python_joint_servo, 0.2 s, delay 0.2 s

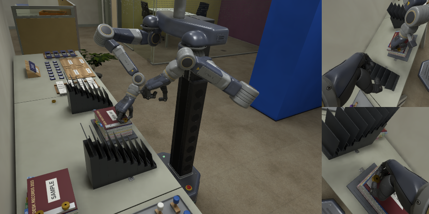R joints -10 93 -130 103 40 -62 120, 365 84 97, 0 1 -100, 94 33 0, 9, tips 17 29 106, 18 63 108, 6 44 67, -10 40 60, -22 40 54. L joints 105 75 -64 128 103 -83 -13, 313 293 317, 0 0 -100, -81 59 0, 23, tips 17 -20 106, 17 -73 108, 6 -43 74, -10 -40 66, -21 -39 60. Torso joints 623. Base. Camera 745 1070 795, -45 -74 -49, -87 48 6
right.servo_j([-0.173, 1.627, -2.264, 1.804, 0.705, -1.085, 2.093])
right.gripper.move(0.009)
right.move_thumb(0.017, 0.029, 0.106)
right.move_index(0.018, 0.063, 0.108)
right.move_middle(0.006, 0.044, 0.067)
right.move_ring(-0.010, 0.040, 0.060)
right.move_little(-0.022, 0.040, 0.054)
left.servo_j([1.827, 1.314, -1.117, 2.235, 1.799, -1.450, -0.227])
left.gripper.move(0.023)
left.move_thumb(0.017, -0.020, 0.106)
left.move_index(0.017, -0.073, 0.108)
left.move_middle(0.006, -0.043, 0.074)
left.move_ring(-0.010, -0.040, 0.066)
left.move_little(-0.021, -0.039, 0.060)
torso.move(0.623)
base.move(0.000, 0.000, 0.000)

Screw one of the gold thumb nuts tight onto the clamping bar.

right.servo_j([-0.372, 1.454, -2.037, 1.486, 1.091, -1.619, 2.548])
right.gripper.move(0.000)
right.move_thumb(0.018, 0.034, 0.104)
right.move_index(0.019, 0.057, 0.105)
right.move_middle(0.006, 0.044, 0.063)
right.move_ring(-0.010, 0.041, 0.056)
right.move_little(-0.022, 0.041, 0.052)
left.servo_j([1.830, 1.307, -1.128, 2.239, 1.789, -1.446, -0.229])
left.move_thumb(0.016, -0.021, 0.107)
left.move_middle(0.006, -0.044, 0.074)
torso.move(0.626)
